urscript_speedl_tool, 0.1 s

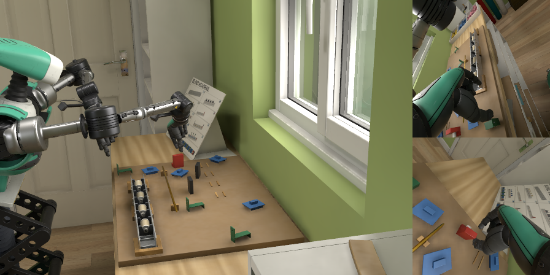R -126 586 1789, 15 99 6, -40 0 91, 14, tips 15 26 125, 16 67 126, 6 43 74, -10 40 66, -21 39 59. L -379 547 1665, 13 99 6, -44 1 90, 43, tips 15 -7 124, 14 -86 125, 6 -44 74, -10 -40 66, -22 -39 59. Base. Camera 686, -1 30 96, 100 4 0

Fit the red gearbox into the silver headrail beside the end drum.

speedl(in_tool([0.000, 0.000, 0.000, 0.00, 0.00, 0.00]), a=5) # right
rq_move(217) # right
set_thumb([0.000, 0.000, 0.000]) # right
set_index([0.000, 0.000, 0.000]) # right
set_middle([0.000, 0.000, 0.000]) # right
set_ring([0.000, 0.000, 0.000]) # right
set_little([0.000, 0.000, 0.000]) # right
speedl(in_tool([0.000, 0.000, 0.000, 0.00, 0.00, 0.00]), a=5) # left
rq_move(142) # left
set_thumb([0.000, 0.000, 0.000]) # left
set_index([0.000, 0.000, 0.000]) # left
set_middle([0.000, 0.000, 0.000]) # left
set_ring([0.000, 0.000, 0.000]) # left
set_little([0.000, 0.000, 0.000]) # left
set_base([0.000, 0.000, 0.00])
